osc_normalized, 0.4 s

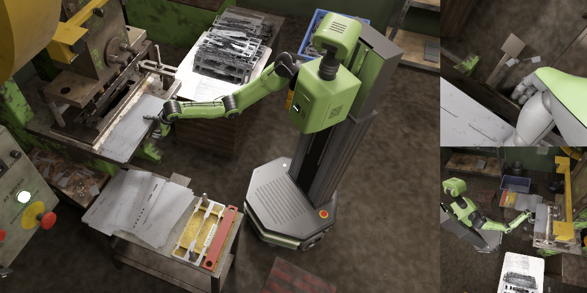R 606 -433 725, 59 -70 -41, -26 32 -91, 83, tips 16 -8 123, 21 90 125, 4 90 125, -12 91 121. Base. Camera 848 659 1978, -30 -53 -79, -88 48 1

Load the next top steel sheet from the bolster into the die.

[-0.015, 0.020, 0.213, -0.024, -0.033, 0.019, -0.02, -0.006, 0.014, -0.001, 0.000, 0.000, 0.000, 0.000, 0.000, 0.000, 0.000, 0.000, 0.000, 0.000, 0.000, 0.000]
